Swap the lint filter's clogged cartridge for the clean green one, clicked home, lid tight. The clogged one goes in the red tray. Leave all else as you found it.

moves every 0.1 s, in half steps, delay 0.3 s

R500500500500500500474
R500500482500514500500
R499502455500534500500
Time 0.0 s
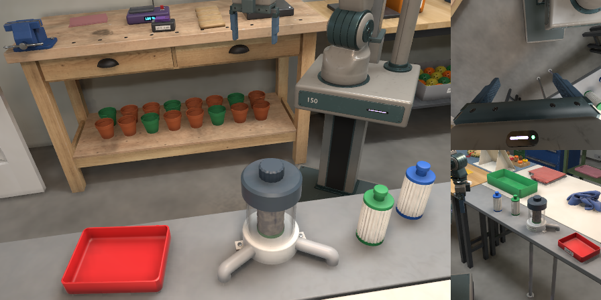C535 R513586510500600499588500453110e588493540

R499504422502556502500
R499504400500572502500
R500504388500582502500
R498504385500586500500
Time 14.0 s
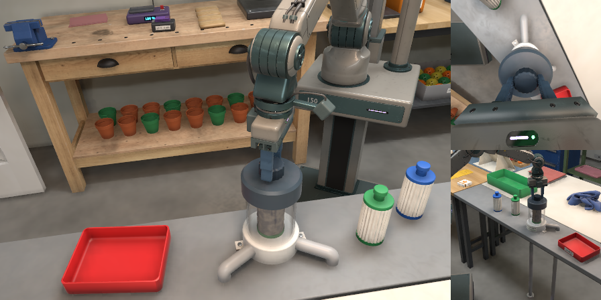C535 R512609391499600499470499405047e555528465

R502504500506386499500
R502504500506386499500
R502504500504386499500e470508508
R502504500504386499500
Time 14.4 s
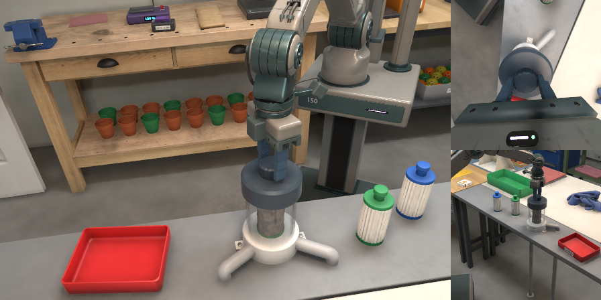C535 R512609390500600498551499414047e550528467

R502504500504386501500
R502504500504384501500
R502504500502384498500
R502506500502386498500
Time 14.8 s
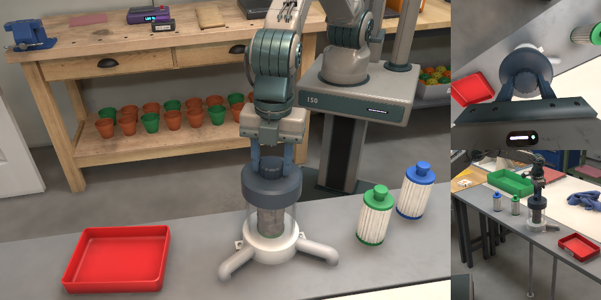C535 R512609390500600499598500479047e544530469

R502506500502386498500
R502506500504386499500
R502506500504386499500
R502506500505384497500
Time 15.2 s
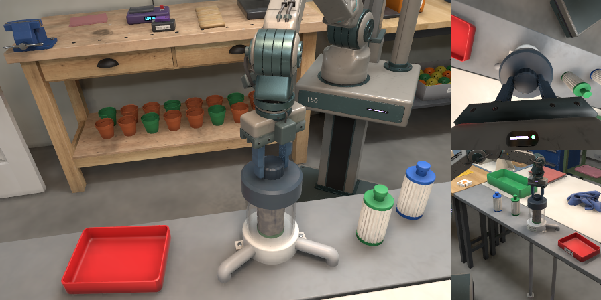C535 R512608390500600499581501559047e540531471

R502506500505384497500e470522506
R502506500505386497500
R502506500505386497500
R502508500504386499500
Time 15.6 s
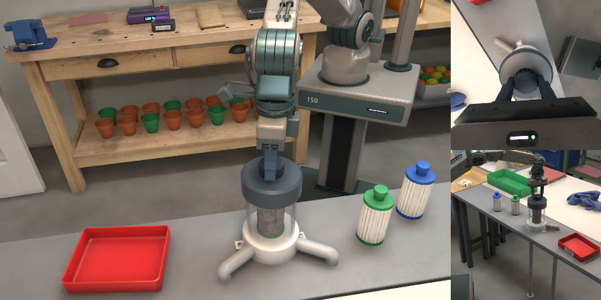C535 R512608391499600499510501599047e535533473

R502508500504388499500
R502508500504422499500
R502508500502466498500
hold
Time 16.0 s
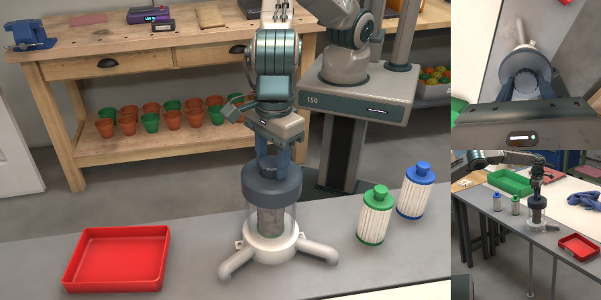C535 R512608391500600499434501575047e530536475

R502508498502500500500
hold
R500500500500500500500
hold
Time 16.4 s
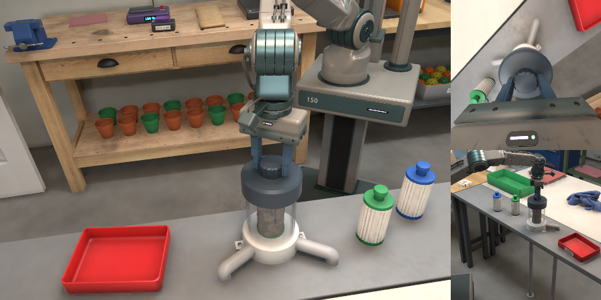C535 R512608391500600499412500547047e528537476

hold
hold
R500500498500500500515
R500500498500500500513
hold
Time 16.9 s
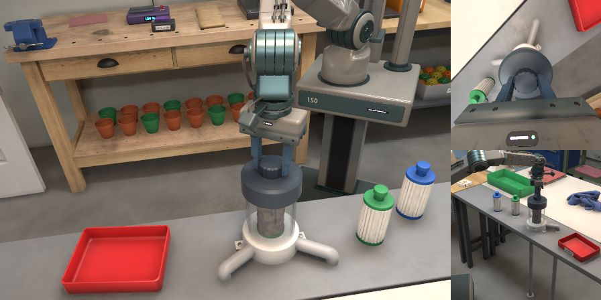C535 R512608391500600499412500547047e528537476

hold
R500500502500502500500
R500502502502530500500
R502506500502572500500
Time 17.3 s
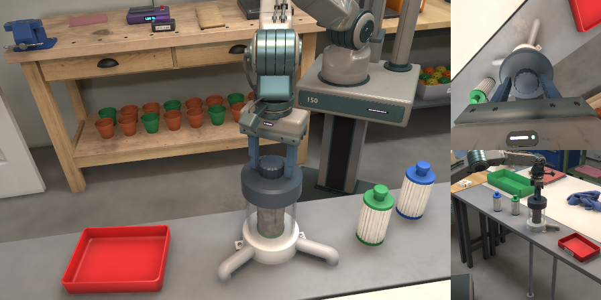C535 R513608390500600499411500546060e528537475

R502506500500600502500
R500502500498608502500
R500500502498610502500
R500498500500610502500
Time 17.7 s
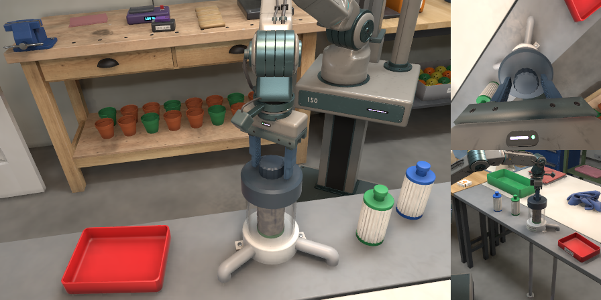C535 R513608391500600500425500566060e530537474

R500498500500610502500
R498500500500610502500
R498500500498608502500
R500498500498608502500
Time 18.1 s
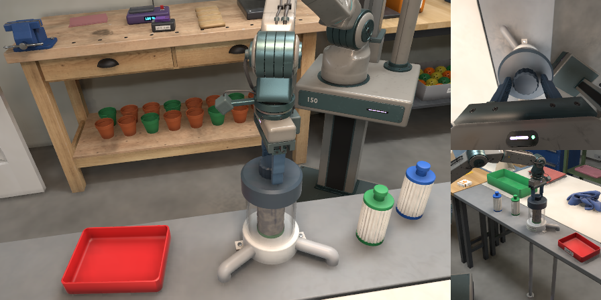C535 R513609391500600500495500600060e534533473

R502498500500610500500
R500500500500610500500e516496493
R500500500500610502500
R498498502498610502500
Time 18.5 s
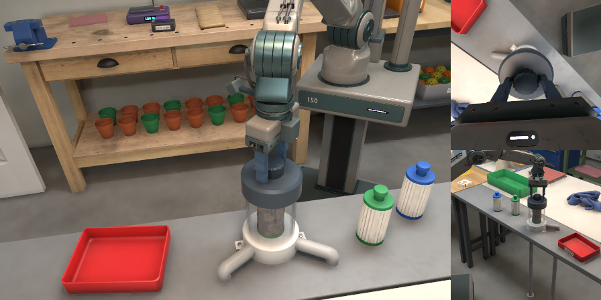C535 R513609391500600500568500574060e539531471

R502498500498608502500
R500500500500608502500
R500500500500610502500
R500498500498610502500
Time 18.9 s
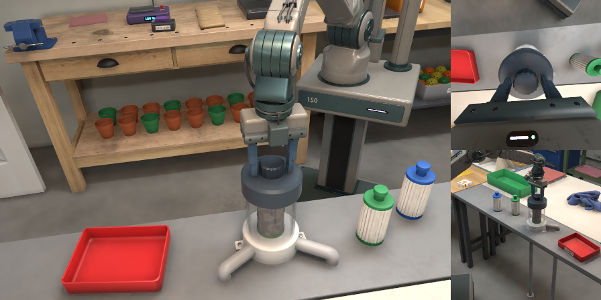C535 R513609390500600500600500502060e543530470

R500498500498582502500
R500500500500538500500
hold
R500500502500500500500
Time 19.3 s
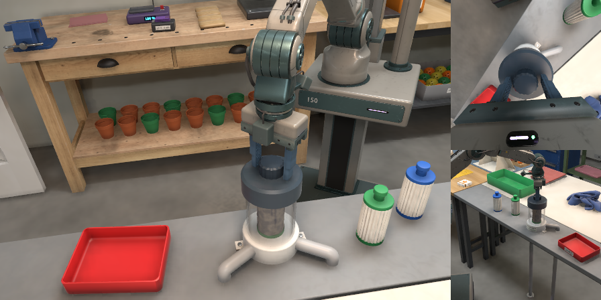C535 R513609390500600500572500430060e548529467

hold
R500500500500500500460
R498502500500500500460
R500500500500500500460
